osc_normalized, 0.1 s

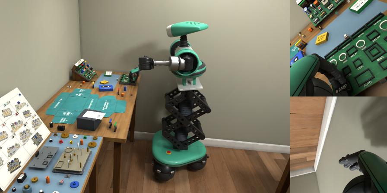R -200 -287 452, -95 32 -1, -20 -63 -75, 96, tips 15 -12 123, 21 106 124, 4 106 125, -13 107 122, -28 104 102. L 450 -95 843, 1 1 -100, -100 0 -1, 10, tips 15 -33 124, 23 -58 126, 6 -58 124, -10 -43 56, -22 -42 51. Base. Camera 303 1826 1546, 2 -91 -41, -100 -5 7

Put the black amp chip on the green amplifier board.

[0.000, 0.000, 0.000, 0.000, 0.000, 0.000, -1.00, 0.000, 0.000, 0.000, 0.000, 0.000, 0.000, 0.000, 0.000, 0.000, 0.000, 0.000, 0.000, 0.000, 0.000, 0.000, 0.000, 0.000, 0.000, 0.000, 0.000, 0.000, 0.75, 0.000, 0.000, 0.000, -0.001, -0.010, 0.000, -0.001, -0.010, 0.000, 0.000, 0.000, 0.000, 0.000, 0.000, 0.000, 0.000, 0.000, 0.000]
